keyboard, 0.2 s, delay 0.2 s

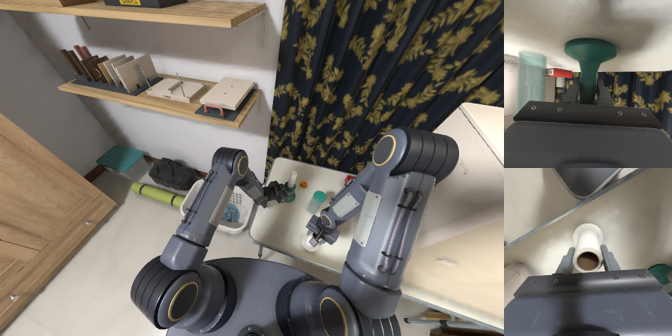R 276 758 239, 0 100 0, -76 0 65, 48. L 205 780 501, 78 45 44, -49 -1 87, 31. Base. Camera 842, 0 77 64, 100 0 0

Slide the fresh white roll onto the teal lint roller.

R> r20 w1 x4 L> x31
